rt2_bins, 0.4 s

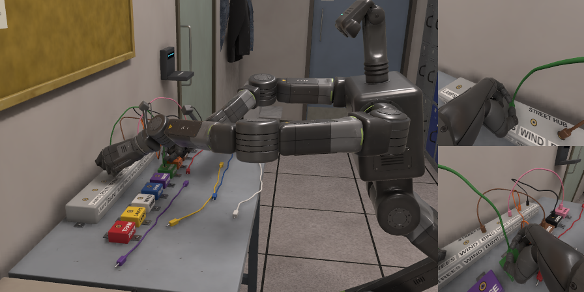R 673 32 871, 60 31 -73, 49 -87 3, 2, tips 18 34 107, 18 56 109, 6 45 63, -10 43 56, -22 42 51. L 796 160 889, 45 -51 -74, -77 -63 -3, 2, tips 18 -34 107, 18 -56 109, 6 -45 63, -10 -43 56, -22 -42 51. Base. Camera 296 1335 1376, 14 -94 -32, -99 -15 1

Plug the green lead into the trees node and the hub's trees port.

0 128 128 124 128 128 128 255 128 128 128 128 128 128 128 128 128 128 128 128 128 128 128 128 128 125 128 128 128 255 128 128 128 128 128 128 128 128 128 128 128 128 128 128 128 128 128 128
